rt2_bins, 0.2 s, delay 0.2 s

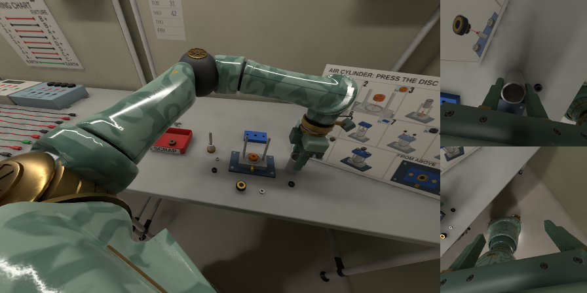R 464 -227 263, 0 0 -100, 0 -100 0, 110. L 563 77 47, 0 0 -100, -85 -53 0, 39. Base. Head 42 44. Camera 182 55 395, 54 48 -69, 67 -75 0

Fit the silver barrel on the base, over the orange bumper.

0 128 128 128 128 128 128 0 121 140 161 128 128 128 189 128 128 128 128 128
